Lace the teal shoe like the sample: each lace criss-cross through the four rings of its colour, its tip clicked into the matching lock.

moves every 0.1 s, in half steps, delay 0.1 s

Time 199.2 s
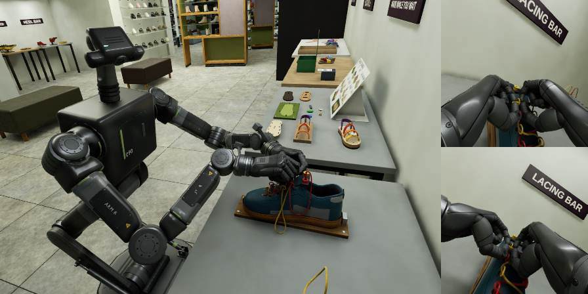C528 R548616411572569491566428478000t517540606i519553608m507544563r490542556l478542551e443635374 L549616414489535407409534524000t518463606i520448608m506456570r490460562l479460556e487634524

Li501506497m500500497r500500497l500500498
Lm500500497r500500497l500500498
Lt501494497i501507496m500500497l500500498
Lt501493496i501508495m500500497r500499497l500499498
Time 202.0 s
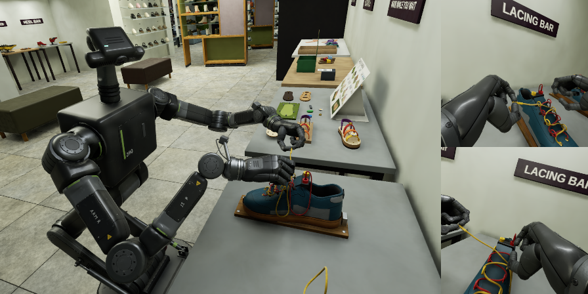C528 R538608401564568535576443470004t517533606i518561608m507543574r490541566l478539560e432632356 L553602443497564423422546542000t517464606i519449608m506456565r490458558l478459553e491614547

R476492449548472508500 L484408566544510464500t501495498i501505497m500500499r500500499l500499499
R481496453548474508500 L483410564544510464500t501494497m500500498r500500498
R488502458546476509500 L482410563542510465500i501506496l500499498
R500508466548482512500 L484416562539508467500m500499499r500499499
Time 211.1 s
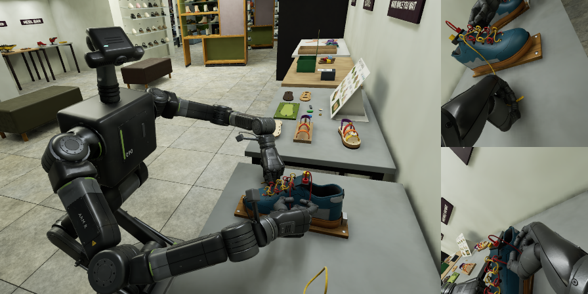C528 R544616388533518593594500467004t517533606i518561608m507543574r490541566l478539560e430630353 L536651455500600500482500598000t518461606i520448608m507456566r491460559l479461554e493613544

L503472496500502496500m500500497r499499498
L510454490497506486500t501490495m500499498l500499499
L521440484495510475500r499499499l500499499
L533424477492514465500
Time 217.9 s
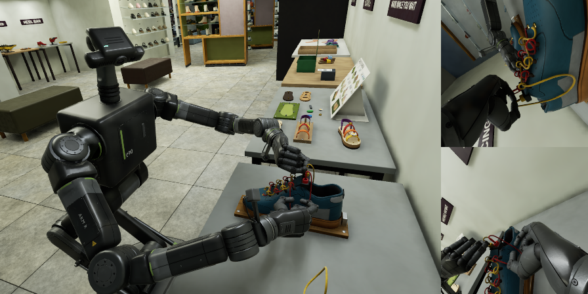C528 R544616388533518593594500467004t517533606i518561608m507543574r490541566l478539560e430630353 L557605409581517444557501582000t517461606i519447608m507455562r490458556l478458551e499615522

Lt501501500i500498499m500501507r500502506l501502503
L498496501t500507501i499491500r500502505l500501505
Lt500509502i499490501m499501509r500502508l501502507
Lt500508501i499492501
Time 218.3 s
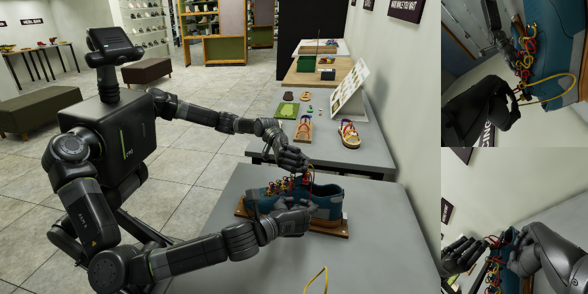C528 R544616388533518593594500467004t517533606i518561608m507543574r490541566l478539560e430630353 L558604409581516444557501582000t518464606i518442607m507456569r490459561l478460555e499614522

Lt500503499m500500504r500500504
L498500501t500500499
hold
Li500501500
L496498502
R495498498 L493496504
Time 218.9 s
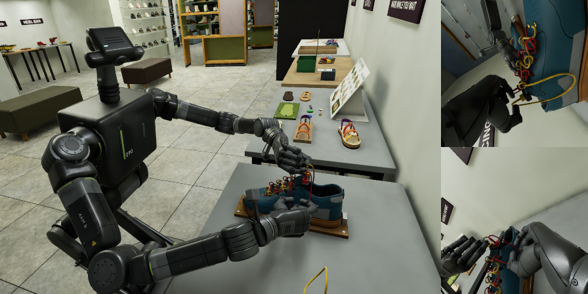C528 R544616388533518593594500467004t517533606i518561608m507543574r490541566l478539560e430630353 L558605409581517444557501582007t518469606i518437608m507457574r490460566l479461559e499614522

R487498493 L487494509
R472496486500502500500 L479488516
R457494476497502499500 L473484522
R444490474487504498500e446494461 L470480533
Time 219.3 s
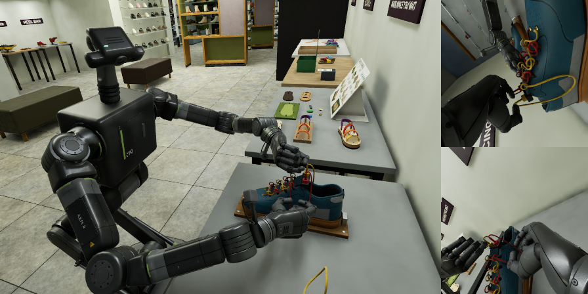C528 R541616386534518592594500466004t517533606i518561608m507543574r490541566l478539560e425631350 L555604411581517444557501582007t518469606i518437608m507457574r490460566l479461559e499615525

R437486473477506495500e439484451 L468478545
R433478482464510493500 L469478563497498504500e485494563
R433476491454512491500 L469482576494496510500e478494572
R435470497448514488500 L469486581487490518500
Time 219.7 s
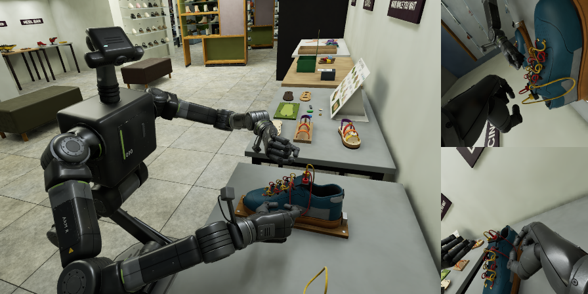C528 R529614381539533586592490462004t517533606i518561608m507543574r490541566l478539560e412626340 L549600420581518444556503583007t518469606i518437608m507457574r490460566l479461559e496614537

R436470499443514488500 L467494577481486529500
R435472497441514489500 L465500574477482538500
R435472497441514489500 L466502571474480544500
R436474499443516488500 L466504571472478545500
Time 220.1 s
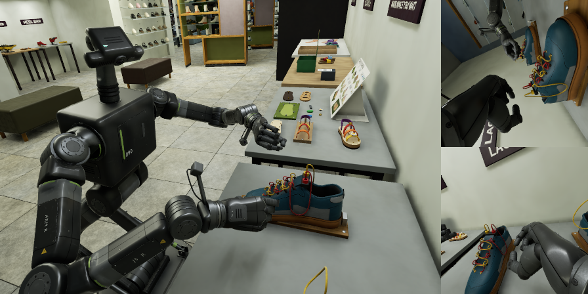C528 R517609380550558564586468461004t517533606i518561608m507543574r490541566l478539560e402620333 L543600436582527450545524586007t518469606i518437608m507457574r490460566l479461559e487619548

R436472499443516488500 L466506571471478546500
R436472499445516487500 L466506571472478548500
R440474499449514490500 L468506570472478548500
R459484500464508493500 L468504570473478547500
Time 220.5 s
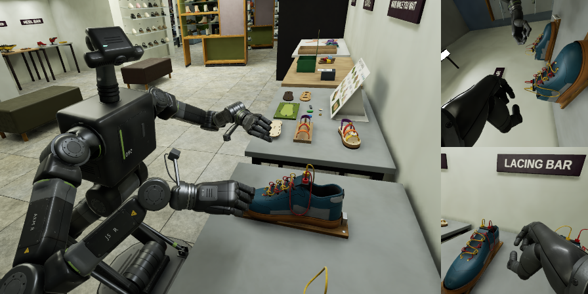C528 R505605378561572533579448468004t517533606i518561608m507543574r490541566l478539560e395617331 L537602450577544454520551584007t518469606i518437608m507457574r490460566l479461559e475627556

R481492499 L469506568474478544500
L479504546482486530500
L490502519
L499498503499498503500
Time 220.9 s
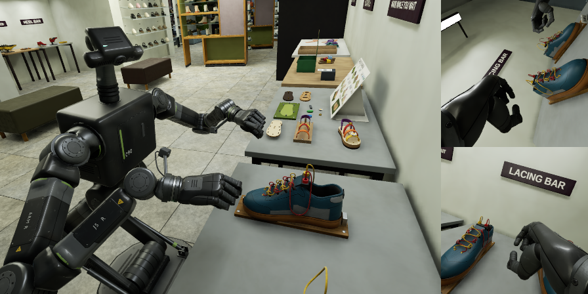C528 R501604378564574523577442472004t517533606i518561608m507543574r490541566l478539560e394616330 L531603461570555456497565576007t518469606i518437608m507457574r490460566l479461559e467630561

hold
hold
hold
hold
R498500501
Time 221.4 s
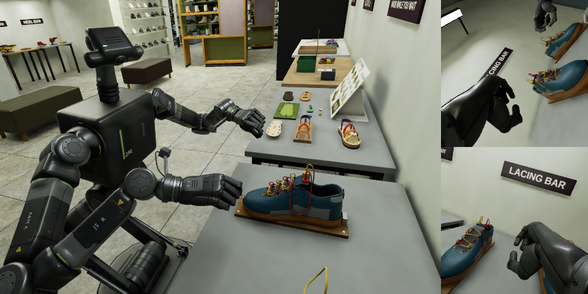C528 R502604377563574523577442472004t517533606i518561608m507543574r490541566l478539560e394616330 L531603461570556456496565576007t518469606i518437608m507457574r490460566l479461559e467631560

hold
hold
hold
hold
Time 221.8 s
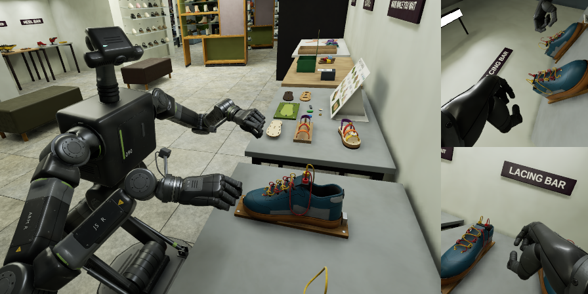C528 R501604378563574523577442472004t517533606i518561608m507543574r490541566l478539560e394616330 L531603461570556456496565576007t518469606i518437608m507457574r490460566l479461559e467631560

hold
hold
hold
hold
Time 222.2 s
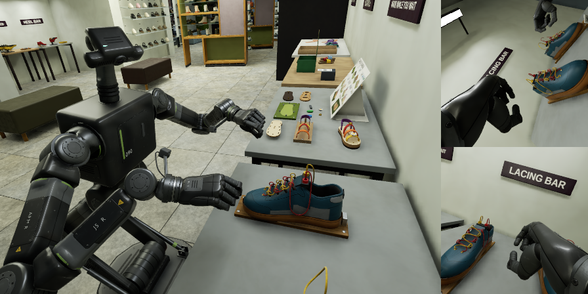C528 R501604378563574523577442472004t517533606i518561608m507543574r490541566l478539560e394616330 L531603461570556456496565576007t518469606i518437608m507457574r490460566l479461559e467631560

hold
